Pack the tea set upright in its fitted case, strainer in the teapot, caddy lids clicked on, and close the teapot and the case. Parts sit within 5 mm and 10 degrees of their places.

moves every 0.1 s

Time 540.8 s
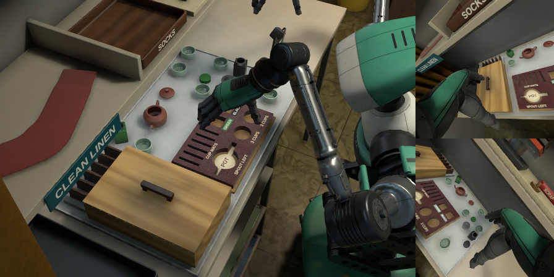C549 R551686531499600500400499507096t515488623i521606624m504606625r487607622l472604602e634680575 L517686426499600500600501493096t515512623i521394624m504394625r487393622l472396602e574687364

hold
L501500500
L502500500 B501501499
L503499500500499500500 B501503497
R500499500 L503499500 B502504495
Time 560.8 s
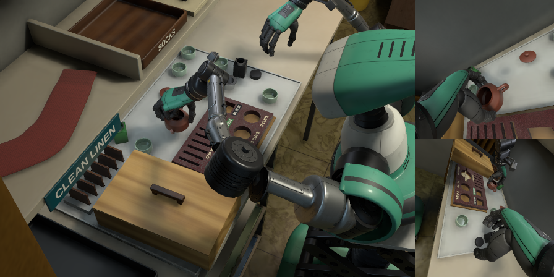C549 R558724539498600501417499443062t515509624i521585626m504585625r488586622l472588609e638733558 L483741478499600501598502479064t515494624i524414625m506414625r490459558l479460552e517682388

L544496463499509499500e505491457
L544495463499509499500e507493458
L545497463499509499500r500499499l500499499e508497460
L545497464499509499500e509499461
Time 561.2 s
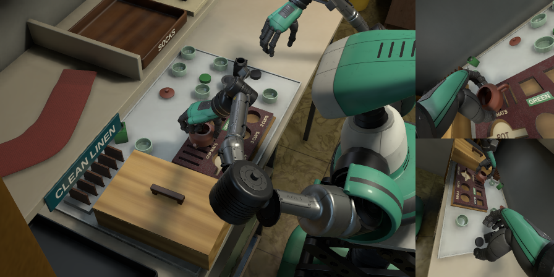C549 R558724539498600501417499444062t515509624i521585626m504585625r488586622l472588609e638733558 L502740464499600501594501467064t515494624i524414625m506414625r490458557l478459552e520679371

L540501468499508499500e508501466
L531509475499506499500e505504475
L520511484499504499500e502505484
L509507493e501502494
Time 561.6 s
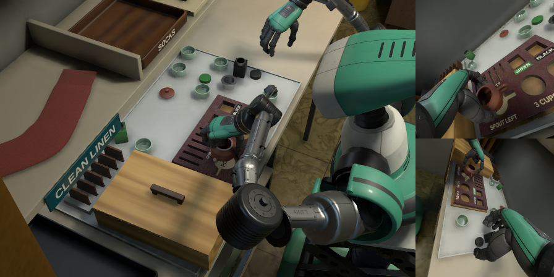C549 R558724539498600501417499444062t515509624i521585626m504585625r488586622l472588609e638733558 L516743453499600500591501458064t515494624i524414625m506414625r490458556l478458551e523680360

hold
L501499500500500500500
hold
hold
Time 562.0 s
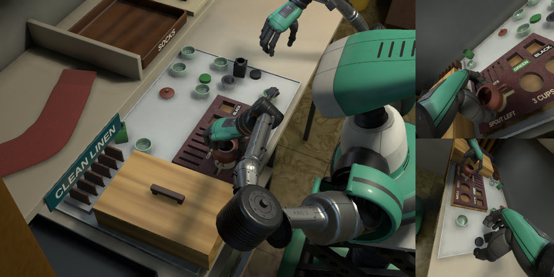C549 R558724539498600501417499444062t515509624i521585626m504585625r488586622l472588609e638733558 L516743453499600500591501458064t515494624i524414625m506414625r490458556l478458551e523680360

L500501499501501500500
L501503498501502500500
L501506498
L501507499
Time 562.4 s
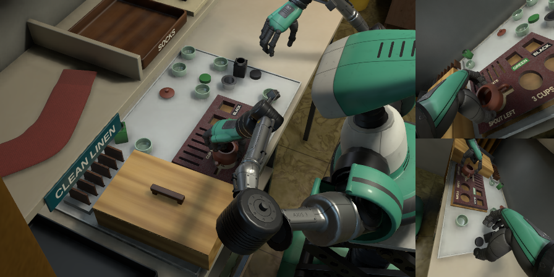C549 R558724539498600501417499444062t515509624i521585626m504585625r488586622l472588609e638733558 L516745453499600501590501456064t515494624i524414625m506414625r490458556l478458551e523681359

L500509500
L500510500
L500510500
L501508500
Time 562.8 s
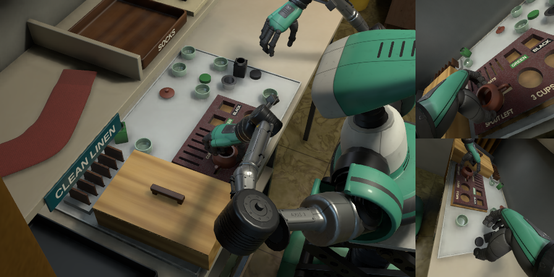C549 R558724539498600501417499444062t515509624i521585626m504585625r488586622l472588609e638733558 L516749453500600501590501456064t515494624i524414625m506414625r490458556l478458551e522683359

hold
hold
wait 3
Rt500497500i500503500m500501500r500499500
Rt500491501i501509501m500506501r500484496l501493501
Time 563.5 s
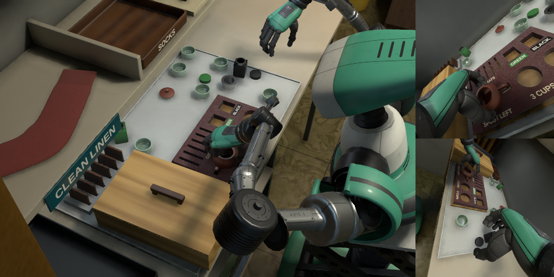C549 R558724539498600501417499444063t515508624i521586626m504586625r488586622l472588609e638733558 L517750453500600501590501456064t515494624i524414625m506414625r490458556l478458551e521683360

Rt500485500i502516500m501514501r501462478l504470496
Rt500484499i502515499m502518500r502460459l507452474
Rt500488498i502509498m502514499r502474456l505462455
Ri501504499r501491471l502485458
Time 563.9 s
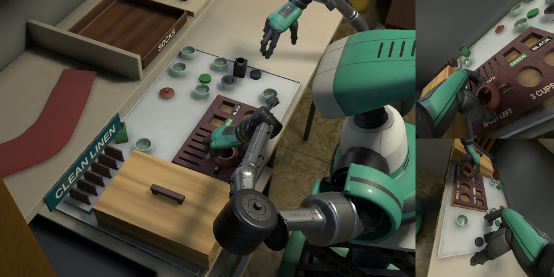C549 R558724539498600501417499444096t515490624i523603625m506604626r489541581l479539583e638733558 L517750453499600501590501456064t515494624i524414625m506414625r490458556l478458551e521683360

Rr501498489l500499480
Rl500501493
R499500500500501500500t500507502i500496501m500498500r500501496l500501497 L500500499t500481499i499509500m500509499r500499500
R492501503500507500500t500513502i500490501m500492500 Lt500494500i500503500m500503500
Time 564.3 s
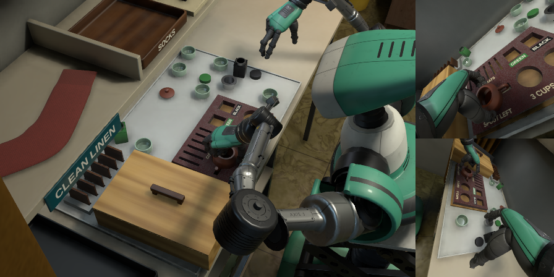C549 R558724539498600501417499444096t515489623i524604625m506606625r490540569l479539561e638733558 L516750453499600501590501456064t515494624i524414625m506414625r490458556l478458551e521683360

R484503507500514499500t500515501i500487501m500488500 Lt500501500i500499500m500499500r500501500
R479505508500518499500t500511500i500489500m500488500 Lt500501500i500499500m500499500r500501500
R479507509500519500500t500508500i500490500m500488500r500500499 Lt500501500i500498500m500498500
R479507509500519501500t500504500i500490500m500488500 Lt500502500i500498500m500498500
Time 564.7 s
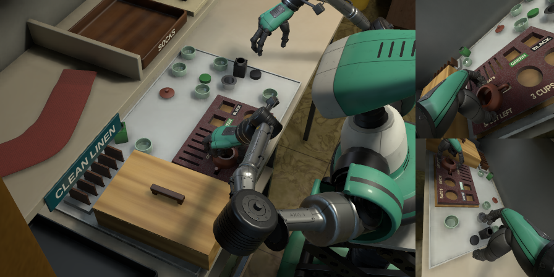C549 R550726542500600501407500464069t515505625i524588626m506591625r490540567l478539560e639727559 L516750452499600501590501456069t515496624i524412625m506412625r490458556l478458551e521683359

R479508509500519501500t500504500i500497500m500494500 L500497500t500505500i500494500m500495500r500500501l500501501
R478508508500519500500i500497500m500495500 L500486500t500505500i500494500m500494500r500502503
R478508508500519500500i500498500m500497500 L499474497501502500500r500501506l501502505
R479507508500519501500t500503500 L494470486501508500500t500501500i499498500l501501504e514501471
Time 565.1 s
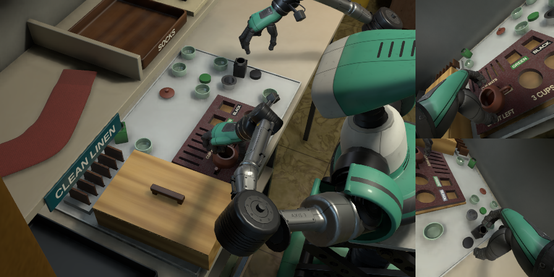C549 R541730545500600500401500489059t515509625i524583626m506582626r490540566l478539560e640717560 L516745452499600501589501455079t515501624i524406625m506406625r490460560l478460553e523683358

R479507509500519501500 L488474475500514500500r500500503
R479508509500519501500t500499500e499448494 L485481468500517499500r500500502l500500502
R479510508500518501500t500503499i500497499m500497499r500500499l501500499e493453493 L484487466500518499500r500500502
R481517507500515501500t500501500i500499500m500500499r501500500l501500500e489470496 L483489467500518500500r500500502l500500502
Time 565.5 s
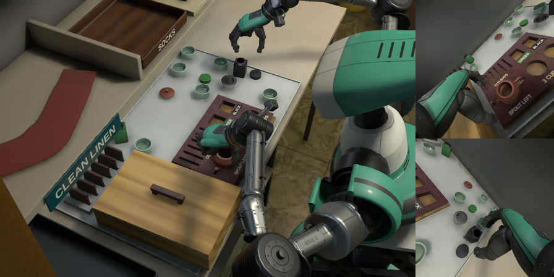C549 R533734548500600500401500515055t515511625i524581626m506581625r490540566l479539560e640697557 L511737441500600502578501437080t515501624i523405625m506406625r490460563l478461557e531691339

R485520506500512501500t500502500i500499500m500499500r501500500 L483489468500519500500r500500502
R493515503500507500500i500501500m500501500r500500501 L484490467499519500500r500500502l500500502
Ri500501500r499500500 L484490467499519500500
Rm500501500 L484490467499519500500
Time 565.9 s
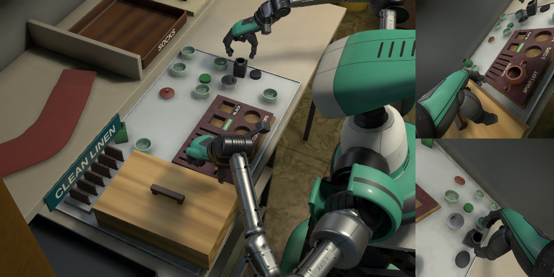C549 R529739549500600499404500526053t515512625i524581625m506581625r490540566l479539560e637692557 L505732427500600502558502419080t515501624i523405625m506406625r490460566l478461559e540701327

R500499500 L484490467500519500500l501500501
L484490467500518500500
L484490467499518500500
L484490468499519500500
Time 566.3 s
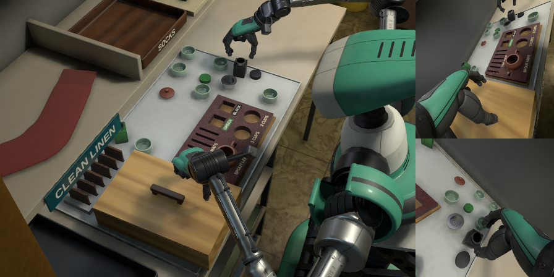C549 R528739549500600500403500526054t515512625i524581626m506581625r490540566l479539560e637692557 L498728413501600502536502407080t515501624i523405625m506406625r490460566l479461560e546707322

L484491468499519500500
L485492469500518501500
L487495472500516500500
L491497483500510500500
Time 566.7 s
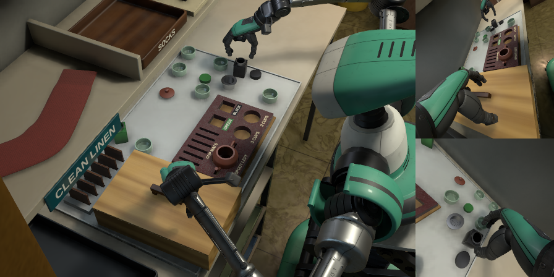C549 R529739549500600500403500526054t515512625i524581626m506581625r490540566l479539560e637692557 L493725401501600502511502401080t515501624i523405625m506406625r490460566l479461560e546708322

L496498494499504500500
L500499500
hold
hold
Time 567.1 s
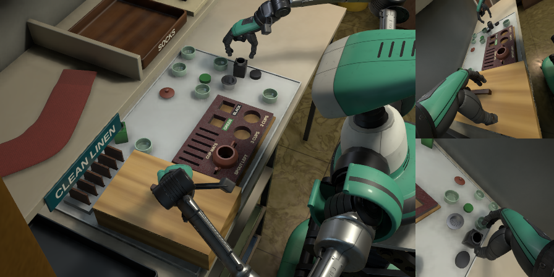C549 R529739550500600500403500526054t515512625i524581626m506581625r490540566l479539560e637692557 L492725399501600501508501400080t515501624i523405625m506406625r490460566l479461560e546707322

hold
R501510500501502501500
R501521500501503502500
R501526500
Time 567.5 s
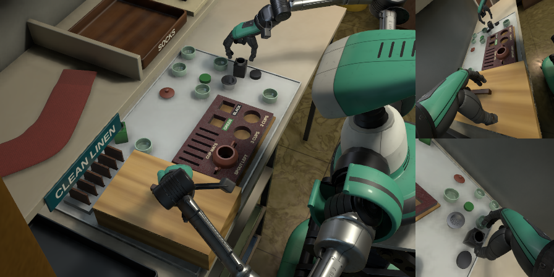C549 R529743549498600500404498528054t515512625i524581626m506581625r490540566l479539560e637694557 L492725399501600501508501400080t515501624i523405625m506406625r490460566l479461560e546707322

R500523500
R500515500
hold
hold
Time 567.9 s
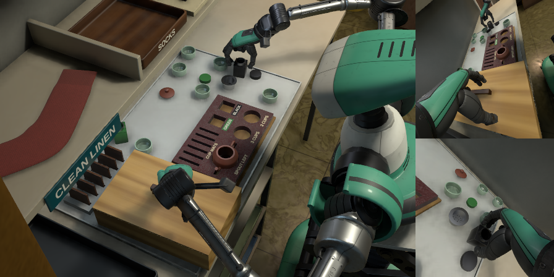C549 R529750550498600500404498529054t515512625i524581626m506581625r490540566l479539560e637696558 L492725399501600501508501400080t515501624i523405625m506406625r490460566l479461560e546707322

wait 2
Rt500503500i500497500m500498501
Rt500505500i500495500m500495501
Ri500495500m500495500
Rt500505500i500495500m500494500
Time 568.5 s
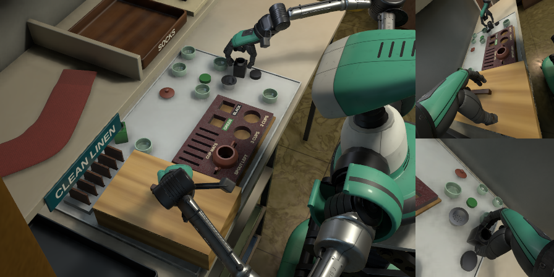C549 R529750549498600500404498529047t515516625i524578626m506578626r490540566l479539560e637696558 L492725399501600501508501400080t515501624i523405625m506406625r490460566l479461560e546707322

Rt500504500i500495500m500494500
Rt500504500i500494500m500495500
Rt500505500i500494500m500494500
Rt500500499i500497500m500499500
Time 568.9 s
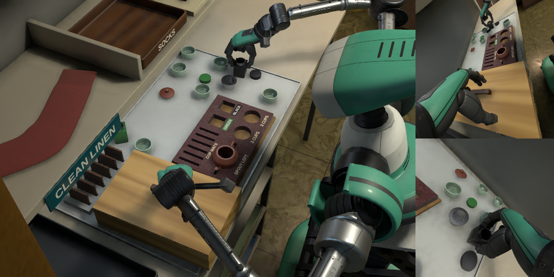C549 R529750549498600500404498529037t515519625i524571626m506572626r490540566l479539560e637696558 L492725399501600501508501400080t515501624i523405625m506406625r490460566l479461560e546707322

Rt500508498i500497499m500496498r500500499l500500499
Rt501517496i499494498m500493497r500500497l500500497
R501497499t502523495i499491497m500490496
R502487496t502521496r500500497l501500497
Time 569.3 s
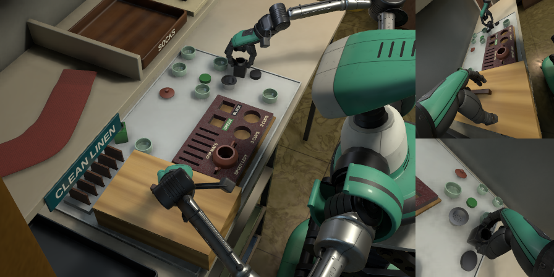C549 R529749549498600500404498529035t515521624i524570625m506571625r490540564l479539558e637696558 L492725399501600501508501400080t515501624i523405625m506406625r490460566l479461560e546707322

R503475491500501501500i499490498r500500497
R507471477499502502500l501501498
R510476462498504504500t501520495r500500497l500500498
R506484453498505505500
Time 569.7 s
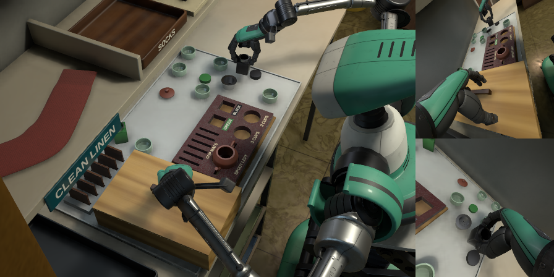C549 R531741543496600499405496531035t516521624i524570625m506571625r490540561l479540555e640696557 L492725399501600501508501400080t515501624i523405625m506406625r490460566l479461560e546707322

R497490450498505506500r500501497l500500498
R486493451498505505500
R477494452497505505500r500501498l500501498
R473495453497504506500
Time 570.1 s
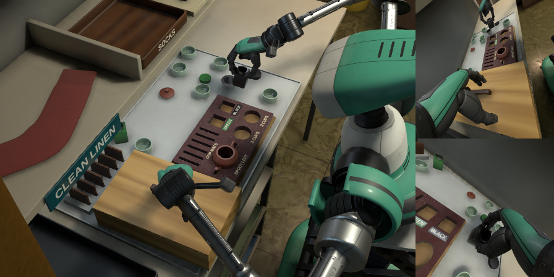C549 R528737520488599497408490539035t515521624i524570625m506571625r490541558l478540553e632679552 L492725399501600501508501400080t515501624i523405625m506406625r490460566l479461560e546707322

R473498456497504506500
R478504464498503505500r500501499l500501499
R484510474498502504500
R491508486
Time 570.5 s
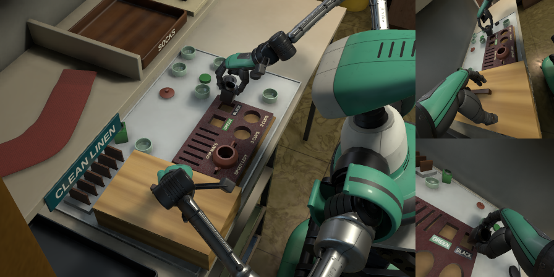C549 R519738505482598495411486543035t515521624i524570625m506571625r490542557l478541551e616666544 L492725399501600501508501400080t515501624i523405625m506406625r490460566l479461560e546707322

R497503495r499501499
hold
hold
hold
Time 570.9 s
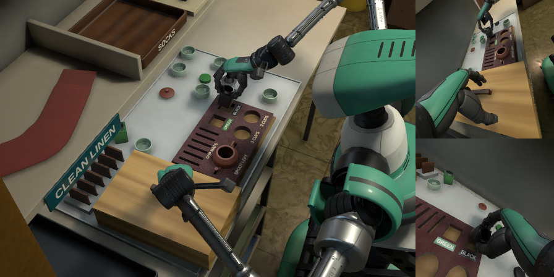C549 R518739503481598494411485543035t515521624i524570625m506571625r490542556l478542551e614666543 L492725399501600501508501400080t515501624i523405625m506406625r490460566l479461560e546707322

hold
R502504502499501501500
R503509502
R503510502
R502507501
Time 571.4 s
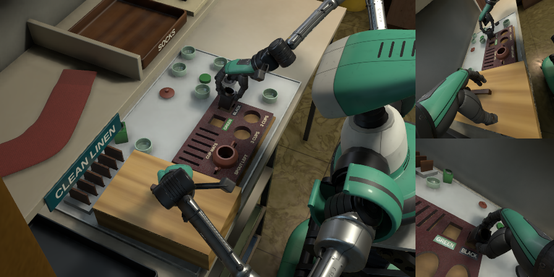C549 R519742504480598493412485544035t515521624i524570625m506571625r490542556l478542551e614667544 L492725399501600501508501400080t515501624i523405625m506406625r490460566l479461560e546707322

R504503501
R506501502
R504501501500500499500
R500503500501500497500
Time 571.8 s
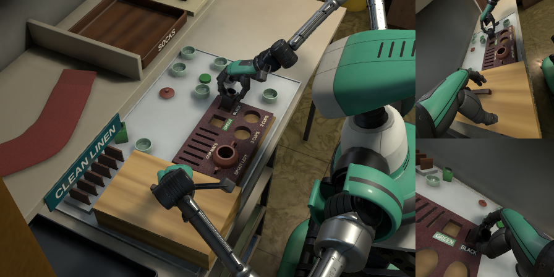C549 R520743505480598493411485544035t516521624i524570625m506571625r490542556l478542551e616668545 L492725399501600501508501400080t515501624i523405625m506406625r490460566l479461560e546707322

R496505499502500492500e485497495
R494507498503500489500e477499495
R493508498504500488500e475500495
R494508497503500490500e477500495
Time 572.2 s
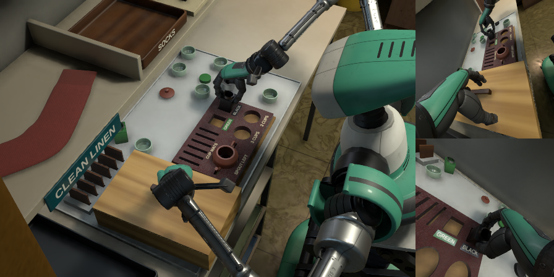C549 R518746504493600497410495544035t516521624i524571625m506571625r490542556l478542551e608667543 L492725399501600501508501400080t515501624i523405625m506406625r490460566l479461560e546707322

R496506498502500494500e485504499
R498503499e493505503
hold
hold
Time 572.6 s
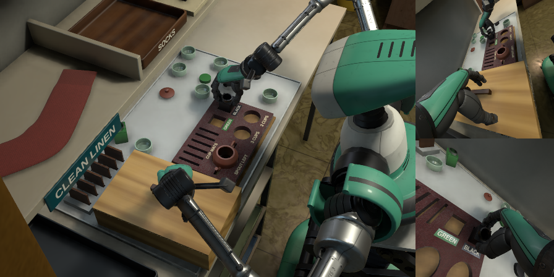C549 R517748504498600499410499544035t516521624i524570625m506571625r490542556l478542551e604669543 L492725399501600501508501400080t515501624i523405625m506406625r490460566l479461560e546707322

R500500500
hold
Rt501515497i499492498m499493498r500501500
Rt500505499i500497499m500497499r500501500
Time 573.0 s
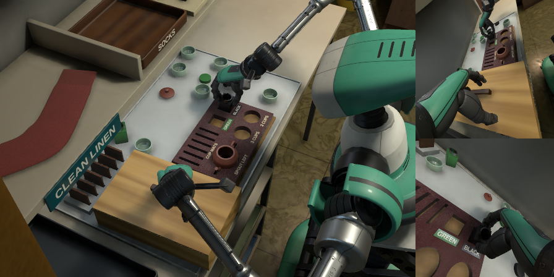C549 R517748504498600499410499544035t516521624i524571625m506571625r490542556l478542551e604669543 L492725399501600501508501400080t515501624i523405625m506406625r490460566l479461560e546707322

Rt500499500i500501500m500501500r500499500
Rt500499500r500499500
Rt500499500i500502500m500502500
Rt500498500i500503500m500502500
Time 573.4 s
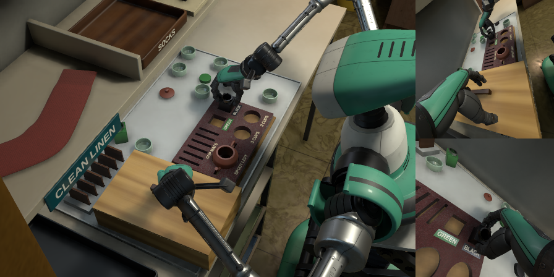C549 R517748504498600499410499544039t515518624i524572625m506573625r490542556l478542551e604669543 L492725399501600501508501400080t515501624i523405625m506406625r490460566l479461560e546707322

Rt500495500i500506500m500506500r500500501l500499501
Ri500506500r500498503l500500503
Rt500498500m500504500r500499506l500499503
Rr500499504l501497504
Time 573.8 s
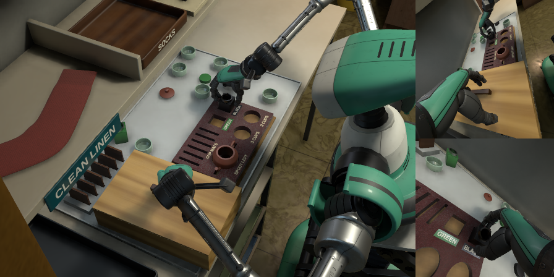C549 R517748504498600499410498544049t515514624i524579625m506578625r490540559l478541554e604669543 L492725399501600501508501400080t515501624i523405625m506406625r490460566l479461560e546707322

R501497500r500500503l501498504
R501485500r500500502l501500502e506507507
R503474504r500500502l501500502e513510511
R512478520500497499500r500500502
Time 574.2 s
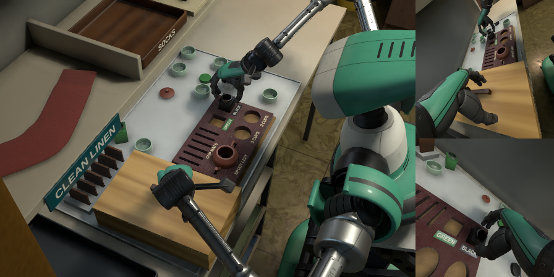C549 R518742504498600499410498544049t515515624i524579625m506579625r490540563l479539557e606671546 L492725399501600501508501400080t515501624i523405625m506406625r490460566l479461560e546708322

R522490536500493499500r500500502l500500502e545522522
R529502546500492500500r500500502e554536525
R530507547500491500500r500500502e554550524
R530510546500491499500
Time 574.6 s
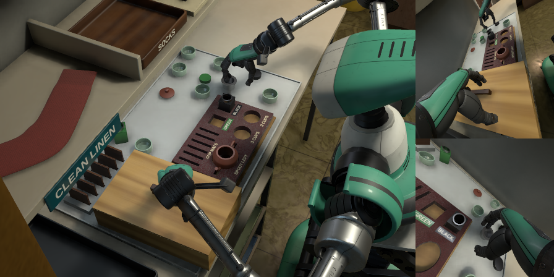C549 R527741521497600499406498534049t515515624i524579625m506579625r490540566l478539559e626685556 L492725399501600501508501400080t515501624i523405625m506406625r490460566l479461560e546708322

R529510546500491499500
R529511546500491499500
R527513543501492499500
R522518534501493499500
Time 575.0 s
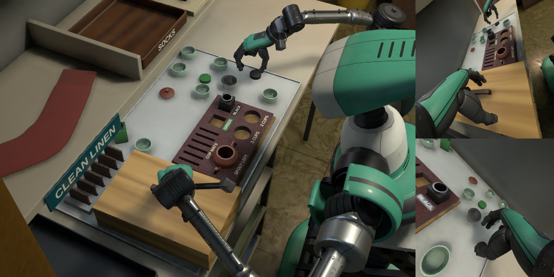C549 R538745540497600499403498522049t515515624i524579625m506579625r490540566l478539559e642720559 L492725399501600501508501400080t515501624i523405625m506406625r490460566l479461560e546708322

R515521523501495499500e513544489
R508516512
R503506505
hold
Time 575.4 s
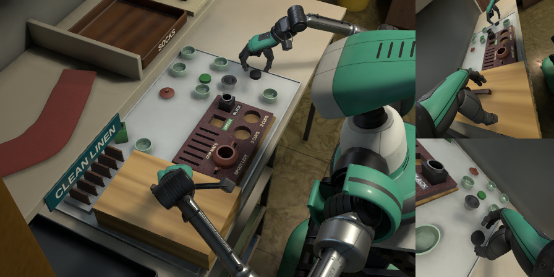C549 R542751547498600500402498518049t515515624i524579625m506579625r490540566l478539559e646732556 L492725399501600501508501400080t515501624i523405625m506406625r490460566l479461560e545708322

hold
R500506502
R500513503
R500516502
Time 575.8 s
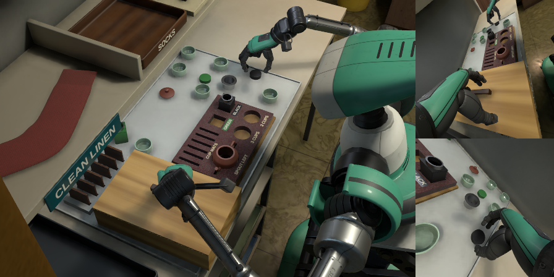C549 R542753547498600500402498518049t515515624i524579625m506579625r490540566l478539559e646733555 L492725399501600501508501400080t515501624i523405625m506406625r490460566l479461560e545708322

R501514501
R500509500
hold
hold
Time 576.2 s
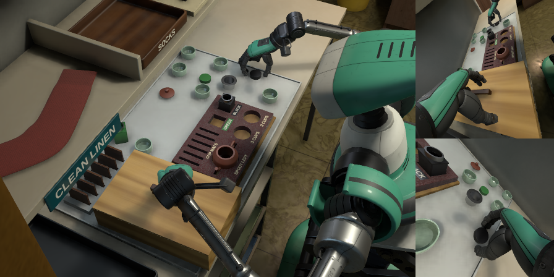C549 R542757548498600500402498518050t515514624i524579625m506579625r490540566l478539559e647735554 L492725399501600501508501400080t515501624i523405625m506406625r490460566l479461560e545708322

hold
Rt500505500i500495500m500495500
hold
Rt500505500i500495500m500495500
Rt500505500i500495500m500495500
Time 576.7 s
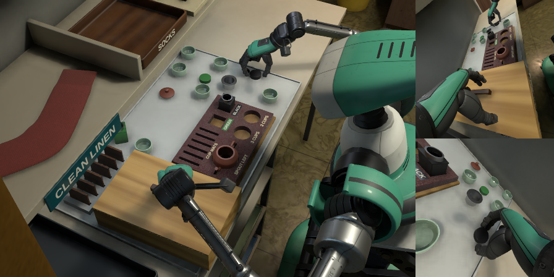C549 R542757548498600500402498518042t515517624i524574625m506574625r490540566l478539559e647735555 L492725399501600501508501400080t515501624i523405625m506406625r490460566l479461560e545708322

Ri500495500m500495500
Rt500505500i500495500m500495500
Rt500505500i500495500m500495500
Rt500501500i499500500m500495500
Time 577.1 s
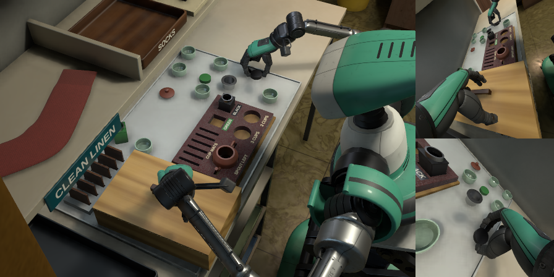C549 R542757548498600500402498518035t515519625i524569626m506569625r490540566l478539559e647734555 L492725399501600501508501400080t515501624i523405625m506406625r490460566l479461560e545708322

Rt500505499i499499499m500499499
Rt500510498i499497499m500498499r500500498l500500499
Rt501515497i500494499m500496498r500500497l501500497
Rt501513498r500500497
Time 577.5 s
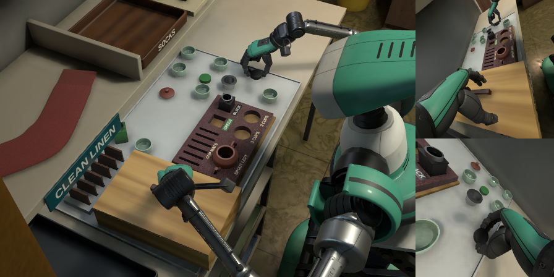C549 R542757548498600500402498518034t515520624i524569625m506568625r490540564l479539558e647734555 L492725399501600501508501400080t515501624i523405625m506406625r490460566l479461560e545708322

R499493498i500493499m500494498r500500497l501501497
R497481494500500501500r500500497
R491473484500500502500r500500497l500500498
R484473471501500504500r500500497l500500498
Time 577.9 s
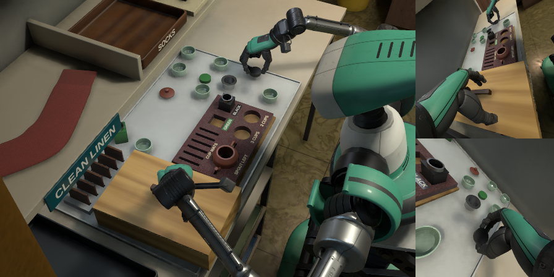C549 R540751545497600500402497518033t515520624i524569626m507568625r490540561l479540555e645730556 L492725399501600501508501400080t515501624i523405625m506406625r490460566l479461560e545708322

R478477461502501505500
R476479456502501505500r500501497l500501498
R476481455501500505500
R475481455501500505500
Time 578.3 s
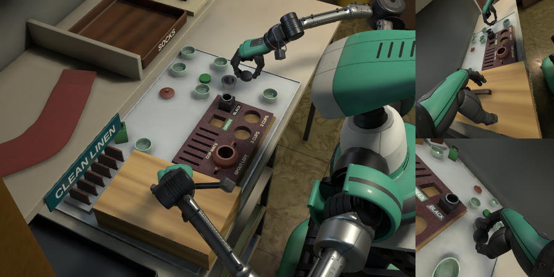C549 R531743527491600502402491518033t515520624i524569626m507568625r490541558l478541552e637701559 L492725399501600501508501400080t515501624i523405625m506406625r490460566l479461560e545708322

R475482454501500506500r500501499l500501499e465436487
R474482454501500506500
R477488458500500505500
R481498466500500504500r499501499
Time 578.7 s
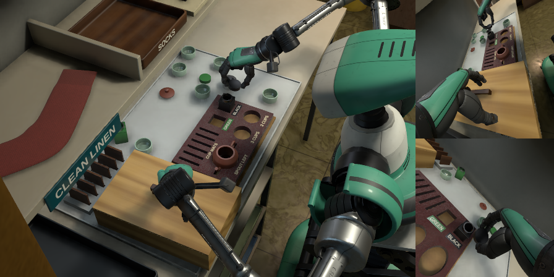C549 R522737509485599504403485518033t515520624i524569626m507568625r490542557l478542551e622677552 L492725399501600501508501400080t515501624i523405625m506406625r490460566l479461560e546707322

R488504478500500503500
R495504490500499502500
hold
hold
